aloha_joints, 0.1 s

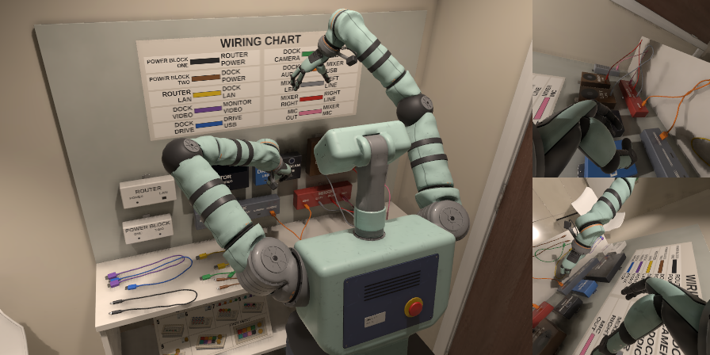R joints 141 44 -69 49 145 -116 -1, 535 -81 606, 44 -29 -85, 27 94 -19, 81, tips 13 -10 103, 18 89 104, 3 90 105. L joints 133 57 -108 112 92 -38 20, 527 30 290, 49 13 -86, -26 96 0, 9, tips 15 -24 91, 14 -55 92, 5 -37 62. Torso joints 204. Base. Camera -505 451 921, 82 -31 -48, -35 -94 1
[2.325, 1.003, -1.877, 1.963, 1.607, -0.665, 0.348, 0.11, 0.015, -0.024, 0.091, 0.014, -0.055, 0.092, 0.005, -0.037, 0.062, 2.466, 0.762, -1.198, 0.862, 2.523, -2.032, -0.022, 1.00, 0.013, -0.010, 0.103, 0.018, 0.089, 0.104, 0.003, 0.090, 0.105, 0.204, 0.000, 0.000, 0.000]

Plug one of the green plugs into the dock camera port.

[2.334, 1.027, -1.889, 1.991, 1.577, -0.682, 0.399, 0.12, 0.014, -0.023, 0.091, 0.014, -0.056, 0.092, 0.005, -0.037, 0.062, 2.467, 0.760, -1.198, 0.862, 2.523, -2.032, -0.021, 1.00, 0.013, -0.010, 0.103, 0.018, 0.089, 0.104, 0.003, 0.090, 0.105, 0.204, 0.000, 0.000, 0.000]
